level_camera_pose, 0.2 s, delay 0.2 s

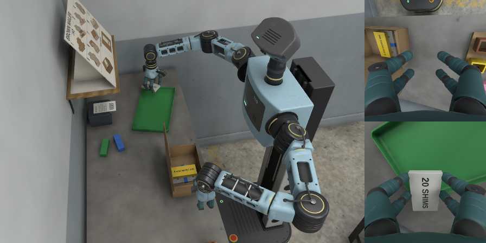R -171 1175 1420, 0 100 0, -47 0 -88, 50, tips 19 -32 131, 19 33 131, -19 33 131, -19 -33 131. L 64 1077 658, -5 97 26, 17 26 -95, 40, tips 19 27 131, 19 -28 131, -19 -28 131, -19 28 131. Base. Camera 1249, -1 72 70, 100 1 0
R457794605500600500453500412050t500500500i500500500m500500500r500500500 L516769414495597526517526405040t500500500i500500500m500500500r500500500 B500500500

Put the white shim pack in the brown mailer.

R461792594500600500459500409035t500508499i500486497m500486497r500513498 L516769415495597526517526405040t500499500r500499500
